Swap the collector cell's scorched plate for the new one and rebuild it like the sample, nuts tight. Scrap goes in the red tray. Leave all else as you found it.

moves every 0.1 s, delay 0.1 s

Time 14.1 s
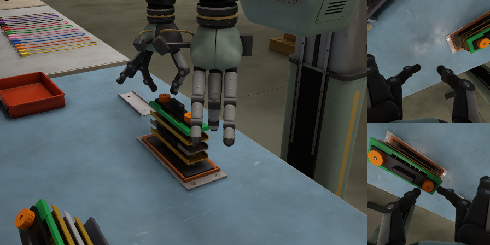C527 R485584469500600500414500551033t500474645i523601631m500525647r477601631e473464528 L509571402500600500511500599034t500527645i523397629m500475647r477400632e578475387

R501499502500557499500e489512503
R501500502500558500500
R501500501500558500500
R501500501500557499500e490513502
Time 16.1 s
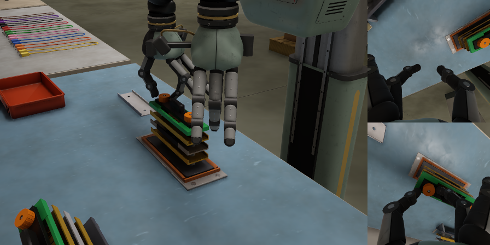C527 R485588468500600500590500456029t500475645i523602629m500522647r477602629e458484530 L509571402500600500511500599034t500527645i523397629m500475647r477400632e578475387

Rt500504500m500495500
Rt500504500m500495500
R500499501499499500500t500504501m500500499
R500499501499493500500t500502499m500495498
R501499501500484500500t500508497i500496503m500485494r500496503
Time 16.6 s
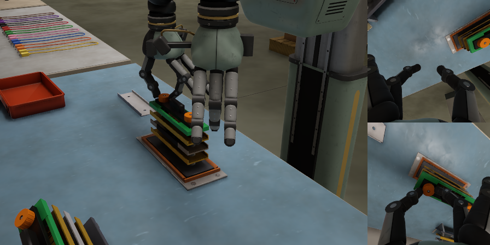C527 R485588468500600500590500456022t500479645i523602629m500519647r477602629e458484530 L509571402500600500511500599034t500527645i523397629m500475647r477400632e578475387

R501499501500467500500t500513494i500494505m500476490r500494505
R501499501500451501500t500515494i500494505m500475489r500494505e507487498
R500499502500443501500t500515494i500494505r500494505
R500499502500442501500i500494505r500494505
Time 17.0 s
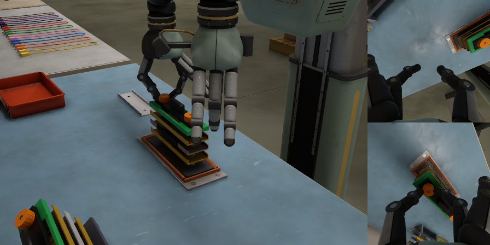C527 R485588468500600500600500502019t500480644i523597633m500517646r477597633e460481530 L509571402500600500511500599034t500527645i523397629m500475647r477400632e578475387

R500499501500441501500i500493505m500477490r500493505e508487497
R500499501500441500500i500493504r500493504
R500499501500440500500i500493504r500493504
R500499501499441501500i500493504r500493504e511487497
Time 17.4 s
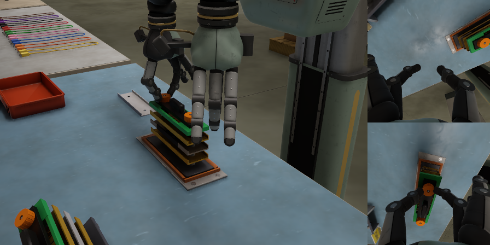C527 R485588469500600500561500579019t500480644i523589639m500517646r477589639e464476529 L509571402500600500511500599034t500527645i523397629m500475647r477400632e578475387

R501499501499441501500i500493504r500493504
R501499501500441501500
R500499501500440500500e512488495
R501499501500441500500i500497501r500497501
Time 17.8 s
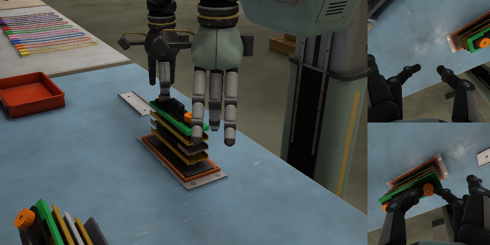C527 R485588469500600500477500597019t500480644i523582644m500517646r477582644e468470528 L509571402500600500511500599034t500527645i523397629m500475647r477400632e578475387

R501499502499440501500
R501500502499441501500
R501500501500441501500i500499501r500499501e515489493
R501499501500442501500
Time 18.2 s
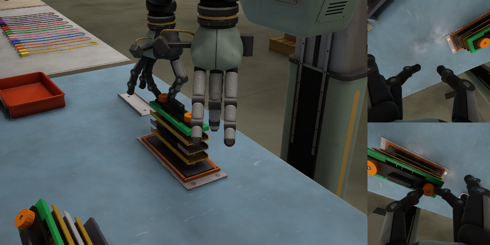C527 R485588468500600499410500543019t500480644i523579645m500517646r477579645e474465526 L509571402500600500511500599034t500527645i523397629m500475647r477400632e578475387

R501499501500442501500
R500500502500444500500e515491492
R500500502500463500500
hold
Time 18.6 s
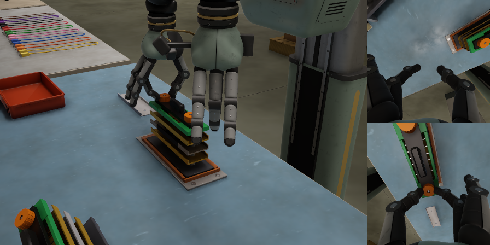C527 R485588468500600500409500458019t500480644i523578645m500517646r477578645e481460523 L509571402500600500511500599034t500527645i523397629m500475647r477400632e578475387

R500499502500498500500
hold
Rt500512496i500500499m500481493r500500499
Rt500505499i500500499m500492498r500500499
R500500502500501500500t500499500i500501500m500501500r500501500
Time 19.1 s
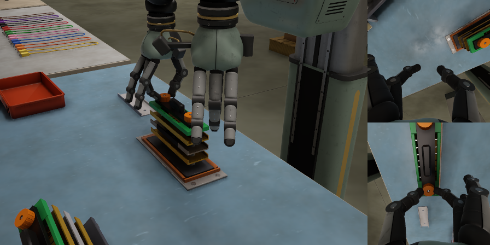C527 R485588468500600500415500448019t500480644i523578645m500517646r477578645e482459522 L509571402500600500511500599034t500527645i523397629m500475647r477400632e578475387

Ri500501500r500501500
Rt500499500
Rt500499500m500500499
R501499501500501500500t500497500m500502500
R501498501500509500500t500495500m500504500
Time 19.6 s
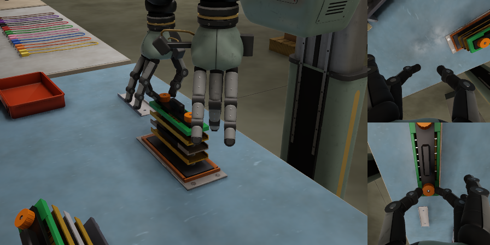C527 R485588468500600500414500449023t500478645i523578645m500519646r477578645e482459522 L509571402500600500511500599034t500527645i523397629m500475647r477400632e578475387

R500497501499520500500m500504500
R500494502499535500500t500499500i500506497r500506497
R501492502500550499500t500499500i500514492m500502500r500514492e478513512
R500491502500556499500i500514492r500514492e476516512
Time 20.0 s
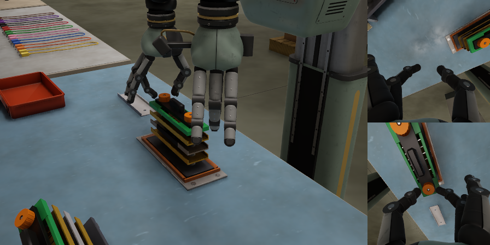C527 R485586469500600500401500486031t500474645i523581644m500523646r477581644e479460524 L509571402500600500511500599034t500527645i523397629m500475647r477400632e578475387

R500493502500559499500i500513491r500513491e482513508
R501495501500559500500i500512491r500512491
R501498501500558500500
R501499501500558499500i500506495r500506495
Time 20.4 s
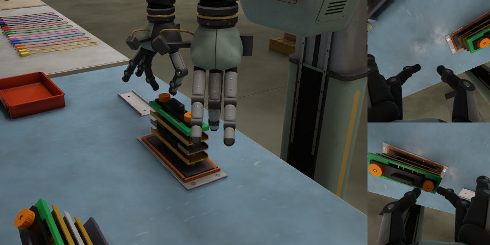C527 R485584469500600500426500568032t500474645i523598633m500524646r477598633e471465529 L509571402500600500511500599034t500527645i523397629m500475647r477400632e578475387

R501500501500559499500
R500500502500558499500e491512501
R501500502500558499500i500501499r500501499
R501499501500558500500
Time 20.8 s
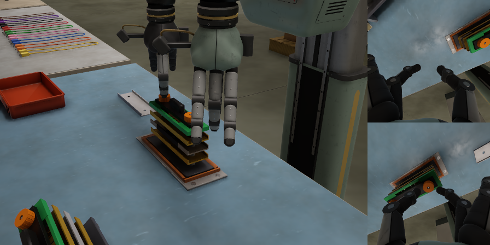C527 R485584469500600499506500600032t500474645i523602630m500524646r477602630e466471530 L509571402500600500511500599034t500527645i523397629m500475647r477400632e578475387

R501499501500558500500
R501501501500558499500e493513500
R500504501500559499500
R500505501500558499500
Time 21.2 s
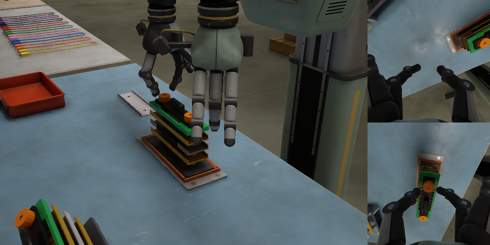C527 R485585468500600500581500559032t500474645i523602629m500524646r477602629e462477531 L509571402500600500511500599034t500527645i523397629m500475647r477400632e578475387

R500506502500558499500e492517499
R500506501500557499500e496511497
R501506501500556500500e497509497
R501503501500537500500e498507498
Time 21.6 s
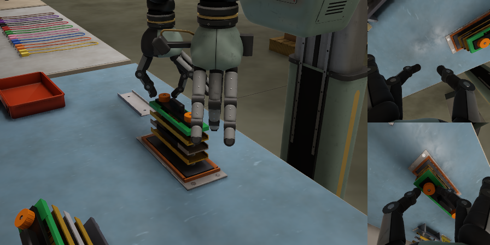C527 R485587468500600500597500476032t500474645i523602629m500524646r477602629e459483531 L509571402500600500511500599034t500527645i523397629m500475647r477400632e578475387

hold
R500499502500502500500
hold
Rt500501500m500499500
R501499501500499500500t500504500m500496500
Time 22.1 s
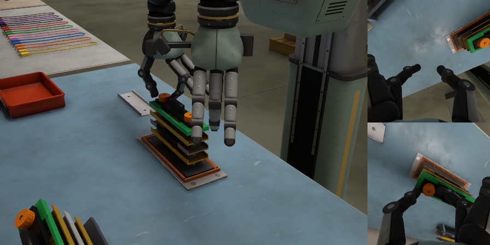C527 R485588468500600500589500455032t500474645i523602629m500524646r477602629e458485530 L509571402500600500511500599034t500527645i523397629m500475647r477400632e578475387

Rt500505500
Rm500496500
Rt500504500m500496500
Rt500499500m500496500
R501500502500499500500t500502499m500497499
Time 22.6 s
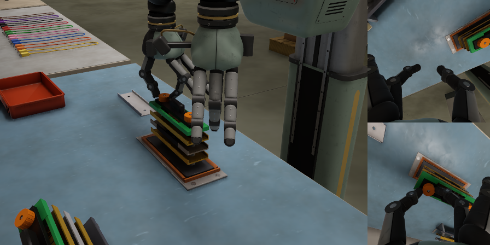C527 R485588468500600500590500456024t500478645i523602629m500520647r477602629e458484530 L509571402500600500511500599034t500527645i523397629m500475647r477400632e578475387

R501500502500493500500t500508498i500497503m500488496r500497503
R500500502500484500500t500514495i500494505m500480492r500494505
R500499502499468500500t500516494m500478490r500494505
R501499502499451501500t500516494i500494505m500477490r500494505e506489498
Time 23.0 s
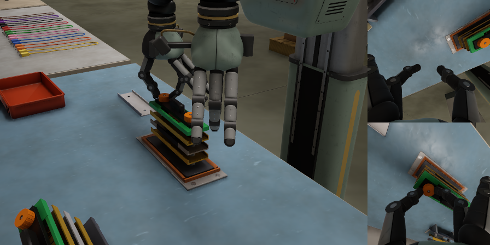C527 R485588468500600500596500472020t500480644i523599633m500518646r477599633e459484530 L509571402500600500511500599034t500527645i523397629m500475647r477400632e578475387

R501499502500442501500i500494505r500494505
R501499501500441501500i500493505r500493505
R501499501500442500500i500494504r500494504e509487497
R501499502500442500500
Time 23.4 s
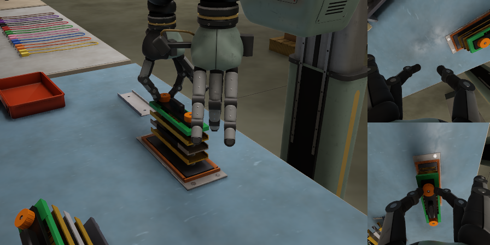C527 R485588468500600500584500554019t500480644i523591638m500517646r477591638e461479530 L509571402500600500511500599034t500527645i523397629m500475647r477400632e578475387

R501498502500440501500i500495503r500495503
R501499502499441501500i500494503r500495503
R500499502499440501500e511486497
R500498502500441501500i500495502r500496502
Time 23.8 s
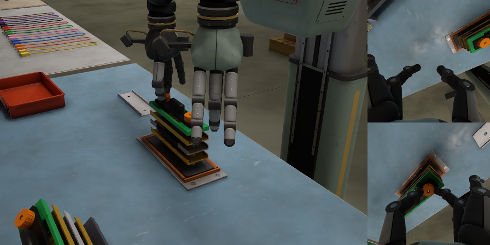C527 R485588469500600500510500599019t500480644i523585642m500517646r477586642e465473529 L509571402500600500511500599034t500527645i523397629m500475647r477400632e578475387

R501499501500441501500i500495502
R501499501500440500500i500495502r500497501
R500499502500441500500r500497501e513487495
R501499502500441501500
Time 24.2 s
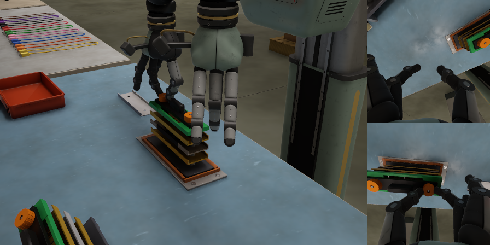C527 R485588468500600500429500570019t500480644i523579644m500517646r477582643e470468527 L509571402500600500511500599034t500527645i523397629m500475647r477400632e578475387

R501499502500442501500i500499501r500496502
R500499502500441500500
R500499502499440500500e515490494
R500499502499443501500
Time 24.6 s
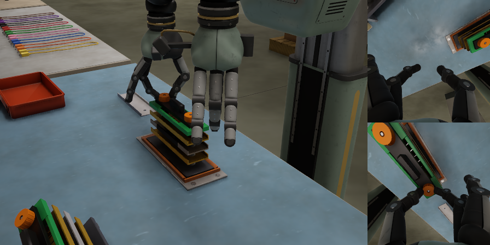C527 R485588468500600500400500490019t500480644i523578645m500517646r477578645e476462524 L509571402500600500510500599034t500527645i523397629m500475647r477400632e578475387

R501499502500462501500
hold
R500499502
hold
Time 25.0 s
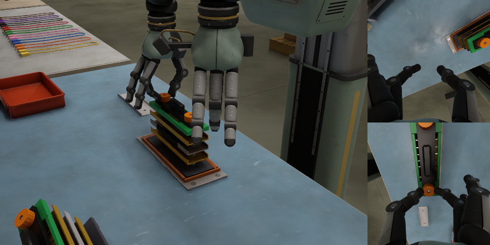C527 R485588468500600500415500448019t500481644i523578645m500518646r477577646e481459523 L509571402500600500511500599034t500527645i523397629m500475647r477400632e578475387

Rt500512496m500481493
Rt500505499m500493498
Rt500499500m500499500
Rm500501500
Rt500499500
Rm500500499
R500499501500502500500t500498499m500502499
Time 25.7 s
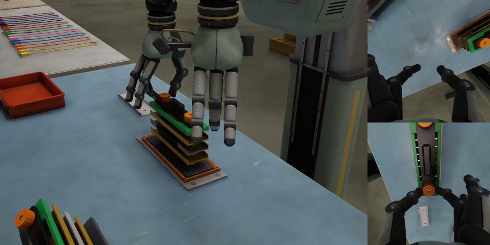C527 R485588469500600500415500448023t500479645i523578645m500520647r477577646e481459523 L509571402500600500511500599034t500527645i523397629m500475647r477400632e578475387

R500498501500509500500t500495499m500504499
R500497501499520500500
R501494501499536500500t500498500i500507496m500503500r500507496
R501491502500549499500t500499501i500514492m500501501r500514492
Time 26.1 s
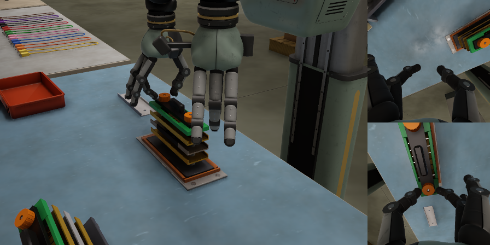C527 R485587469500600500405500469031t500475644i523578645m500523646r477577645e480460524 L509571402500600500511500599034t500527645i523397629m500475647r477400632e578475387

R500491502500556499500i500516490m500501501r500514492e488506508
R500493501500558499500i500513491r500513491e489507506
R501496501500559499500i500510493r500511492
R501498501500558500500i500507495r500509493
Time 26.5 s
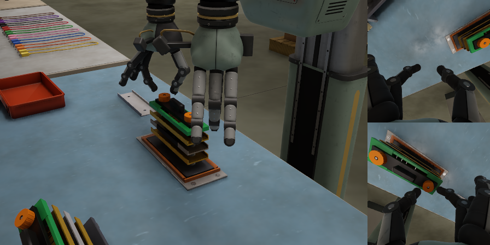C527 R485584469500600500413500550032t500474645i523595635m500525647r477593636e475462528 L509571402500600500511500599034t500527645i523397629m500475647r477400632e578475387

R501499502500558500500i500505496r500507495
R501500502500558499500i500504497e489513502
R501500502500559499500r500502498
R500499501500559500500t500499500
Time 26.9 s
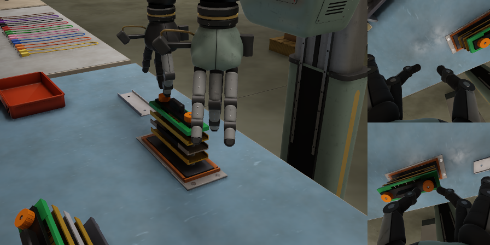C527 R485584469500600500484500599032t500474645i523602630m500525647r477602630e469467530 L509571402500600500511500599034t500527645i523397629m500475647r477400632e578475387

R501499501500558499500e490513501
R501500501500558499500
R500501501500558500500
R501503501500558500500e491515499
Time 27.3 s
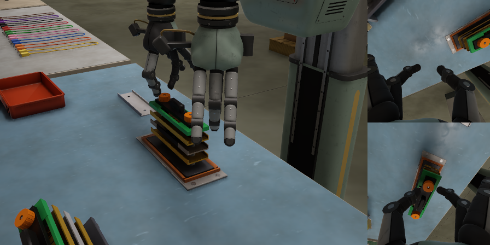C527 R485584468500600500566500575033t500474645i523603629m500525647r477602629e464473531 L509571402500600500511500599034t500527645i523397629m500475647r477400632e578475387

R501505501500558499500
R500507501500559499500e492517499
R500507501500558499500e493516499
R501505501500555500500
